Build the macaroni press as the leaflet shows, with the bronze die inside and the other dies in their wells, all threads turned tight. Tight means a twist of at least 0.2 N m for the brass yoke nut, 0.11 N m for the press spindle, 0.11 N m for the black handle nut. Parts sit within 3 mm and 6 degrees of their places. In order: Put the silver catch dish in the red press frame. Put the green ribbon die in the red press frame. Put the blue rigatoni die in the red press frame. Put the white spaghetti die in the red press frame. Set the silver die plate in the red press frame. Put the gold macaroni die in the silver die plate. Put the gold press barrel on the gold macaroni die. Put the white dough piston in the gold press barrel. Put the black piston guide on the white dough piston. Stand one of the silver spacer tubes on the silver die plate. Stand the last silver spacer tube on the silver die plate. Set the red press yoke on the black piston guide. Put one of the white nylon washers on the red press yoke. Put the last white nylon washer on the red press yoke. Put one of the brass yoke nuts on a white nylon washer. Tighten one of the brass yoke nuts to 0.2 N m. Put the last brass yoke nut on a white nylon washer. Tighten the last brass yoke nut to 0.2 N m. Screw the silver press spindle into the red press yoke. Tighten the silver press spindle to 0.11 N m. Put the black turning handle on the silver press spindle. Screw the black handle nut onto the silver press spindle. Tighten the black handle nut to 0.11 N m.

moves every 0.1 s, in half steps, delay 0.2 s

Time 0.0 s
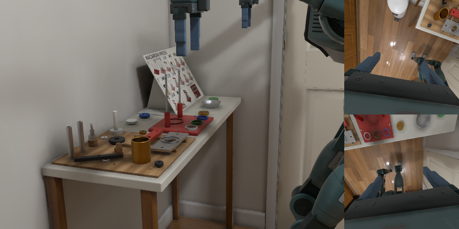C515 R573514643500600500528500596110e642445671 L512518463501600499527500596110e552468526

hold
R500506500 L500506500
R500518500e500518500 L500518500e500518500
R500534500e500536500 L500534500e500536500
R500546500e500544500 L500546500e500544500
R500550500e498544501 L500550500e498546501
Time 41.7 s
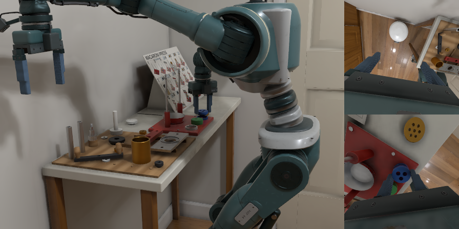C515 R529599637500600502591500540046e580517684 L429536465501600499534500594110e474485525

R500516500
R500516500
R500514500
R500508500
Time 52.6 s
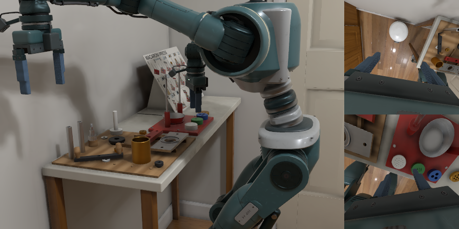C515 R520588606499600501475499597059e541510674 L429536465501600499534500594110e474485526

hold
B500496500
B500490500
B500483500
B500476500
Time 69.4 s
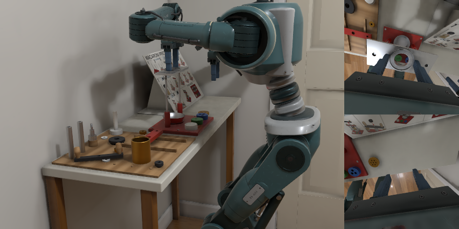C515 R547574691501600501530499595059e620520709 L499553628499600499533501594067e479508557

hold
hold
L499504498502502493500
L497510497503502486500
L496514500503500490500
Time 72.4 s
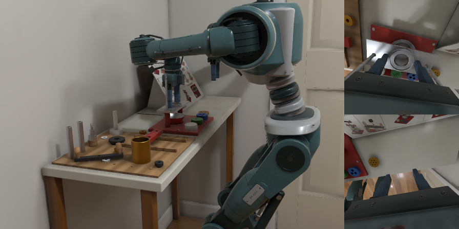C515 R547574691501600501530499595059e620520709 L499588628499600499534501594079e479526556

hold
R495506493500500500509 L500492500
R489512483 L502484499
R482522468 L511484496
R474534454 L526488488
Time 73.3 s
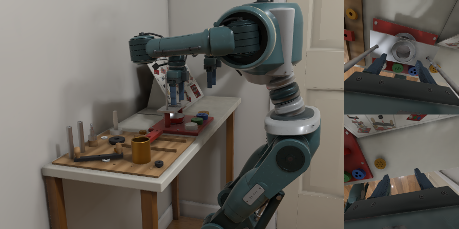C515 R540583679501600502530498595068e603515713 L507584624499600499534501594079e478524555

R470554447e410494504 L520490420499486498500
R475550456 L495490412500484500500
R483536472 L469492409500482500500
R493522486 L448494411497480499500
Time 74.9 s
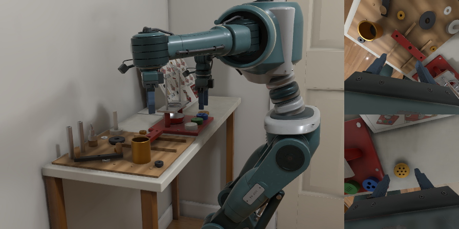C515 R532600663500600501530499595068e579515714 L481574556500600500486500599079e490518481

hold
hold
hold
hold
hold
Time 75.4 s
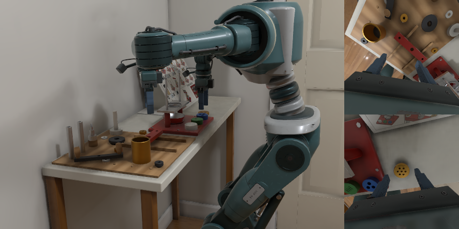C515 R532600663500600501530499595068e579515714 L481574555500600500485500599079e491518480

R499500498
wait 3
R500506500
R500512500
R500520500
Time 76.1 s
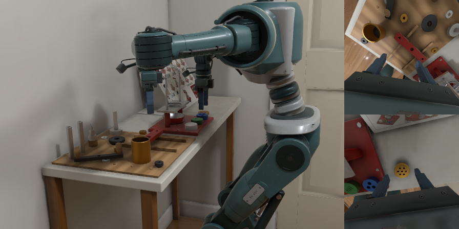C515 R531600663500600501530499595068e578515713 L481574555500600500485500599079e491518480

R502526499
R501522497
R500514500501500502460
R500508500500500500460
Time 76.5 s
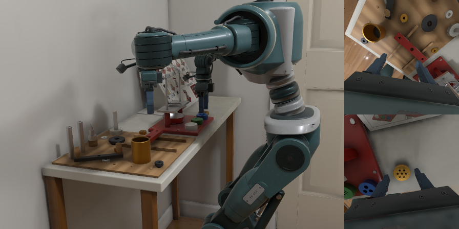C515 R532605663500600501530499595068e576517713 L481574555500600500485500599079e491518480

R500504500500500500460
R498502501500500500460
R500500500500500500460
R500500500500500500490
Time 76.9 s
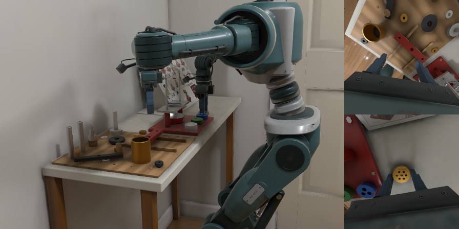C515 R532606663500600501530499595047e576518713 L481574555500600500485500599079e491518480

R500500500500500500490
R500500500500500500490
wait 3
R500488500
R498476494
R495464476
R492452454
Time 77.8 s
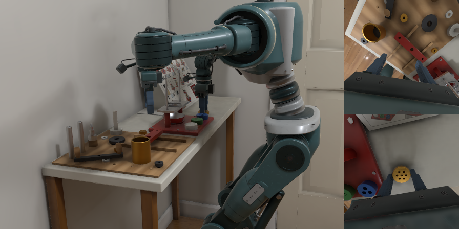C515 R531604662500600501530499595047e576517713 L481574555500600500485500599079e491518480

R488446432e435476481
R487446413e413474472 Le497496499
R486446405e405478463
R482448406e403474451
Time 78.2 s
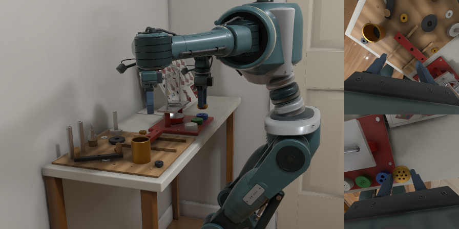C515 R529592648500600501530499595047e563512709 L481574555500600499485500599079e491518480

R471454415 L500502500
R455462429
R439474450
R424484475
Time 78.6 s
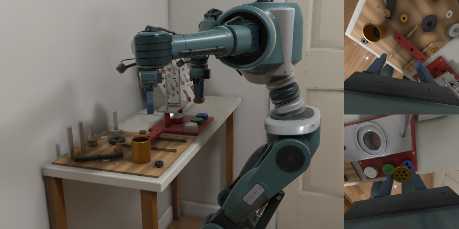C515 R522582629500600501530499595047e543507698 L481574555500600500485500599079e491517481

R416496497
R415506512
R437512515
R464510511
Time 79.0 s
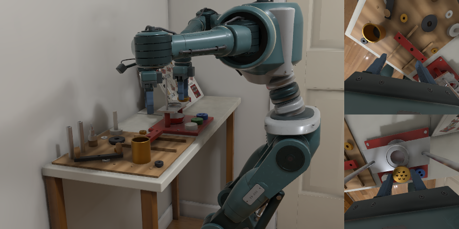C515 R505581627500600501530499595047e537508692 L481574555500600500485500599079e491517481

R483506506
hold
hold
hold
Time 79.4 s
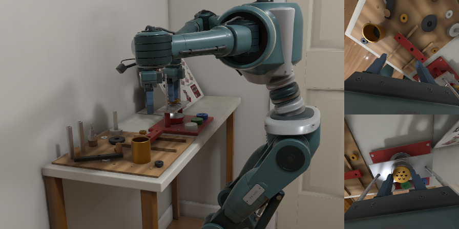C515 R500583628500600501530499595047e536509691 L481574555500600500485500599079e491517480

hold
R500506500e500494500
R500516500
R500518500
R502516499
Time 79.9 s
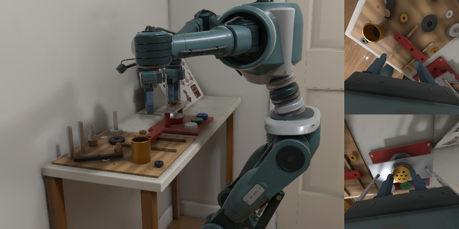C515 R500585628500600501530499595047e535509691 L481574555500600500485500599079e491517480

R500508500
hold
hold
R500500500500500500512
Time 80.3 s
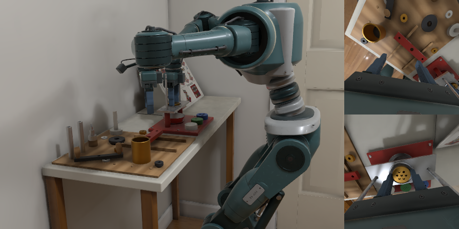C515 R500587628500600501530499595047e535510691 L481574555500600500485500599079e491517480

hold
hold
hold
hold
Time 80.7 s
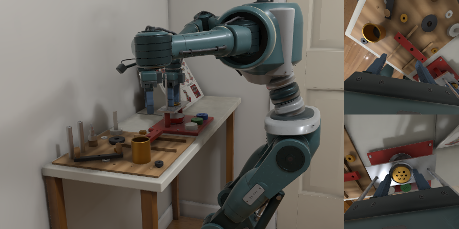C515 R500587628500600501530499595059e535510691 L481574555500600500485500599079e491517480

hold
R500488500 L498502490
R502472499500502500500 L496506478
R506448498500506500500 L491510459500498500500
R510430498500512500500 L487516441
R522426501500514500500 L485522425501498502500
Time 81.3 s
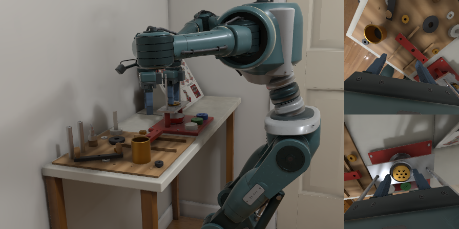C515 R500582628500600501531499595059e536507691 L480575551500600500485500599079e494518476

R537436503500512500500 L483528419
R550458514500512500500 L484530427498498501500
R557480528499512498500 L487530441
R562498552499514498500e566496546 L492526460
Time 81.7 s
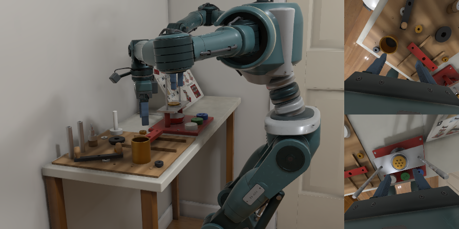C515 R506567629499600501540499592059e542500695 L477580535499600500484500599079e507519465

R562510571499516498500e583508552 L496520478500498500500
R554516582500516500500e596518552
R546520590502516499500e606522550 L499502498
R537518595502516499500
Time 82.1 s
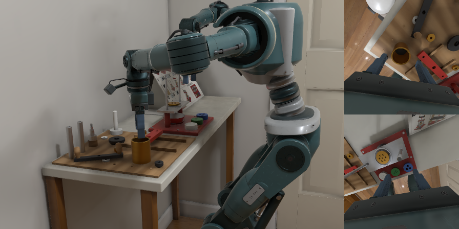C515 R519567641500600500550500586059e560502707 L475585527500600499483500598079e512519463

R529516596500516500500
R525514597500518500500
R522512601502518499500
R517510603502516499500
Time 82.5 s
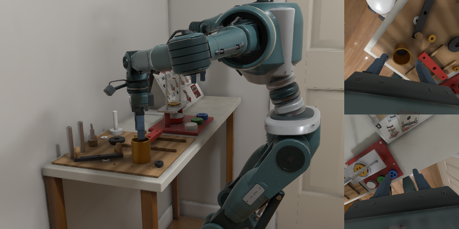C515 R527571662499600500561500579059e585509714 L475585527500600499483501598079e512519462

R513508600502516499500
R512506591500516500500
R511504581500514500500
R507502559502510499500
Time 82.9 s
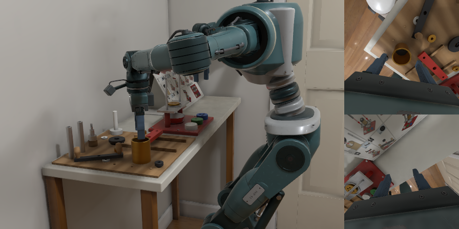C515 R531573685500600501571500571059e602514714 L475585527500600499483501598079e512519463

R503500537502506499500
R502500516
hold
hold
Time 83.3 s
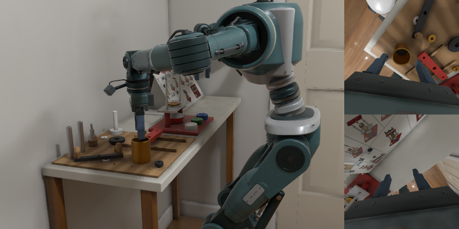C515 R533574696500600501575499566059e606515713 L475585527500600499483501598079e512519463

hold
L501510502
L501520502
L500534500
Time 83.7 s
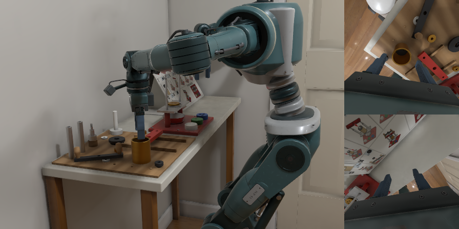C515 R533574696500600501575499566059e606515713 L475586527499600499483501598079e512519463

L500544500
L500538500
L500524500500500500460
L500512500500500500460
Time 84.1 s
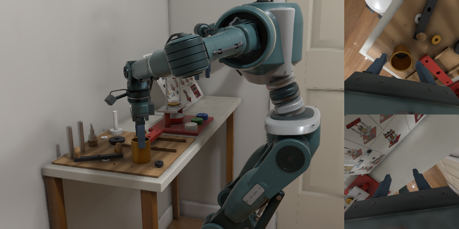C515 R533574696500600501575499566059e606515713 L475594527500600499483501598079e510520464

L500504500500500500460
L500502500500500500460
L501500502500500500460
L500500500500500500490
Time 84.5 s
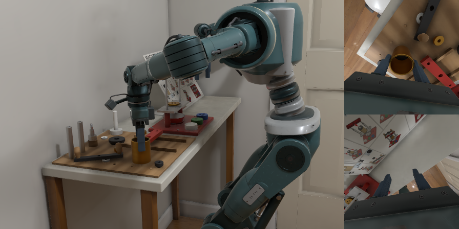C515 R533574696500600501575499566059e606515713 L475596527500600499483501598057e510521464

L500500500500502500490
L500500500500502500490
L500500500500500500500
hold
hold
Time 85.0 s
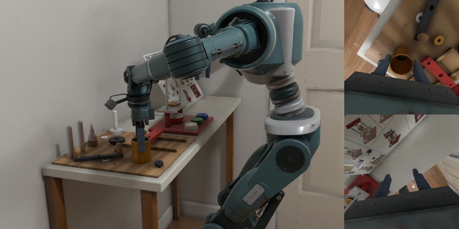C515 R533574696500600501575499566059e606515713 L475596527500600499483501599057e510521464

L501490502
L502478506
L510462520
L519452540500498500500
L532450563e463490522
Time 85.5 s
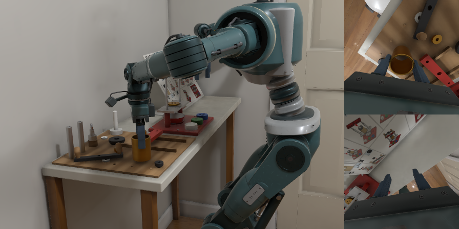C515 R533574696500600501575499566059e606515713 L476592529500600499483501599057e509520464

L541454576500498500500
L544458584
L547464587500498500500
L547466587
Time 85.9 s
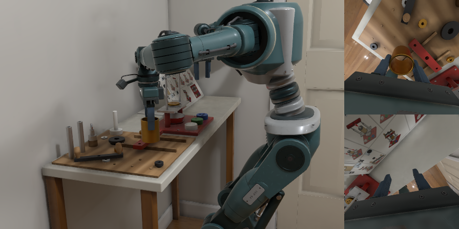C515 R533574696500600501575499566059e606515713 L484582545499600499481501598057e498519472

L548468589502498499500
L546470590502498499500
L543470593500498500500e440486608
L541474594500496500500e449484617
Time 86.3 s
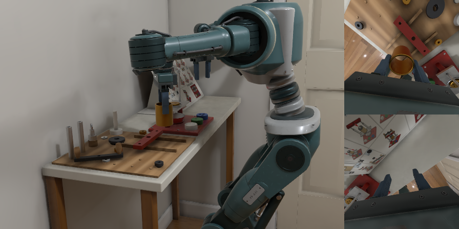C515 R533574696500600501575499566059e606515713 L495575565499600499480500598057e483519491

L538476597e460488617
L532478597e471492617
R500500500 L529480600502498499500e484490617
L521486603e493492614
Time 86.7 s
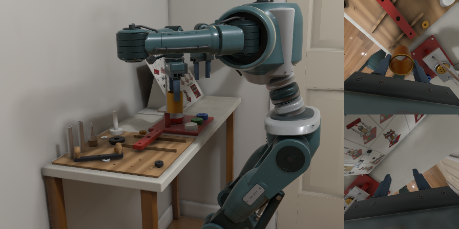C515 R533574696500600501575499566059e606515713 L503570586499600499478501598057e474516518

L510490603500498500500e502490604
L498496603500498500500
L486500601502498499500
L476508590503498501500
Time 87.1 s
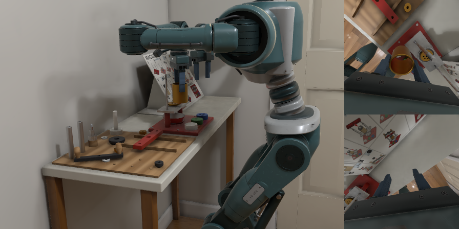C515 R533574696500600501575499566059e606514713 L505568610499600499476501597057e474515542

L471514577
L475516552
L484514525
L490508508
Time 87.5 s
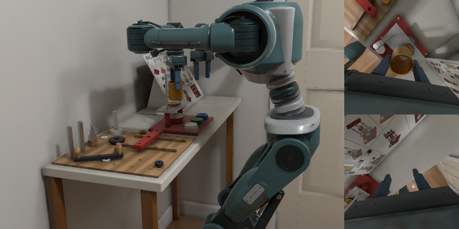C515 R533574696500600501575499566059e606514713 L501571626499600499475501597057e478516555

L494502502
L498498501500498500500
hold
hold
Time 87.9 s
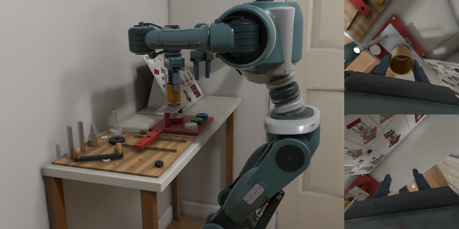C515 R533574696500600501575499566059e606514713 L499572628499600500475500597057e478517556

L499504498
L499512498501500497500
L500516500
L498516501
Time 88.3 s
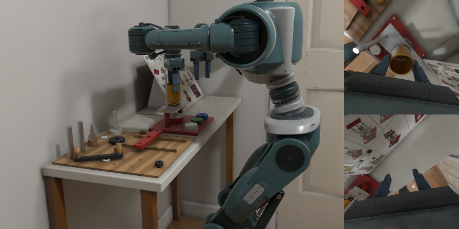C515 R533574696500600501575499566059e606514713 L499574627500600500475500597057e478518556

L500514500
L500510500
hold
hold
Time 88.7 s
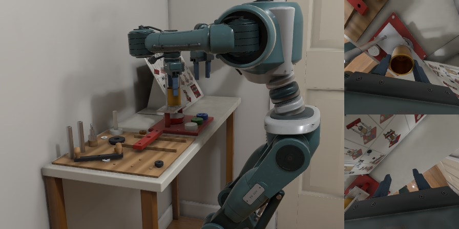C515 R533574696500600501575499566059e606514713 L499577628500600500474500597057e478520556

hold
L500504500500500500513
hold
hold
hold
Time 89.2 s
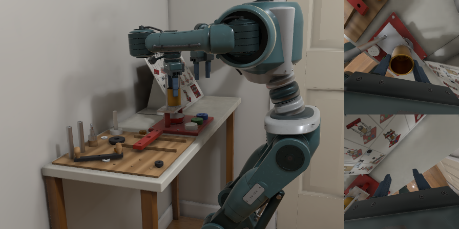C515 R533574696500600501575499566059e606514713 L499577628500600500474500597066e478520556

hold
hold
L500488500
L500476500
L500464500
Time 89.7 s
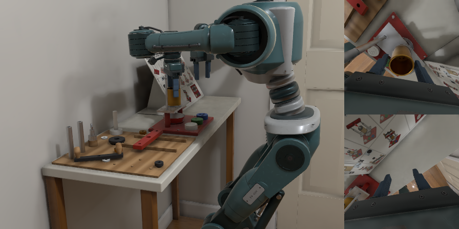C515 R533574696500600501575499566059e606514713 L499577628500600500474500597070e478519556

L498458501
L485456506500502500500
L469458509
L450468504500502500500
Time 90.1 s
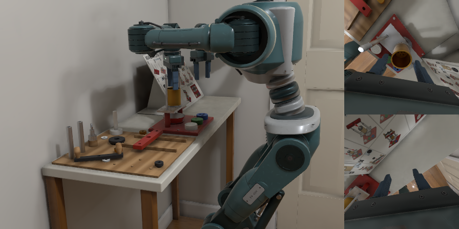C515 R533574696500600501575499566059e606514713 L498568628500600500475500597070e478515556

L431478493500502500466
L421492476500502500500
L415504461501504502500
L415516450
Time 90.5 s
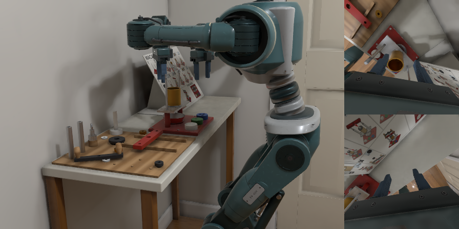C515 R533574696500600501575499566059e606514713 L484563626500600500477500597058e477512552

L420524444498502501500
L423530443498504501500
L425534442
L427536442501504502500
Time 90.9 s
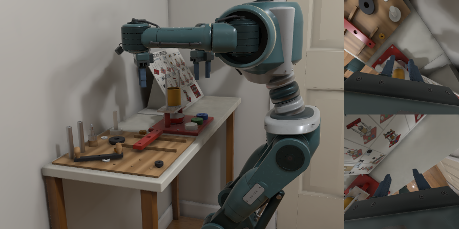C515 R533574696500600501575499566059e606514713 L466568614500600499479501598036e474515540

L430538445
L434538450500502500500
L446536458500502500500
L464528473
